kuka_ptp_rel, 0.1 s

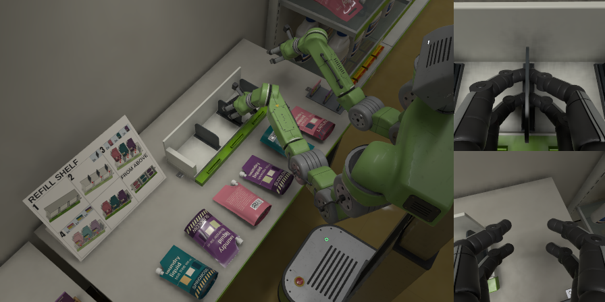R joints 15 -6 63 65 27 -91 117, 658 -355 999, 68 -19 -71, -26 -97 0, 46, tips 19 -30 147, 18 31 147, -18 31 147, -18 -30 147. L joints -32 18 42 39 -2 -76 145, 690 -80 890, 66 0 -75, -2 -100 -3, 0, tips 18 4 145, 18 -9 145, -18 -8 145, -18 5 145. Torso joints 694. Base. Camera 46 801 2195, 34 -45 -83, -80 -60 0

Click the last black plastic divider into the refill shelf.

R: PTP_REL {A1 -0.02, A2 0.17, A3 -0.10, A4 -0.16, A5 -0.04, A6 0.06, A7 -0.01}
R: GRIP(46.1)
L: PTP_REL {A1 0.06, A2 0.22, A3 -0.61, A4 -0.30, A5 -0.34, A6 0.76, A7 -0.03}
L: SET_thumb({thumb_x 0.0, thumb_y 0.9, thumb_z 0.9})
